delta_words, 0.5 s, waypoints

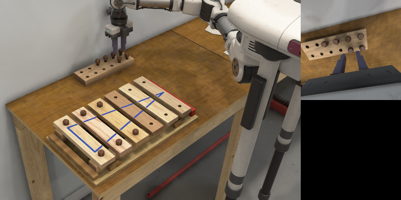R -94 897 1450, 0 100 0, 72 0 70, 31. Base. Camera 994, 3 63 78, 100 -4 0

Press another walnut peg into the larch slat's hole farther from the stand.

R down 7 tipaway 0 B500500500
